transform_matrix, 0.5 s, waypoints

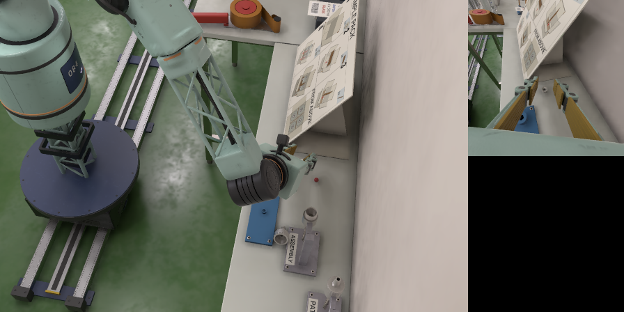R 884 -253 72, 28 71 -64, 93 -36 0, 44. Camera 850 -1036 1172, -10 56 -82, 98 18 0
matrix: 0.228 0.933 0.277 0.884 0.602 -0.359 0.714 -0.253 0.766 0.004 -0.643 0.072; gripper: 0.044

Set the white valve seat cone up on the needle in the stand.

matrix: 0.228 0.933 0.278 0.890 0.601 -0.359 0.714 -0.239 0.766 0.004 -0.643 0.034
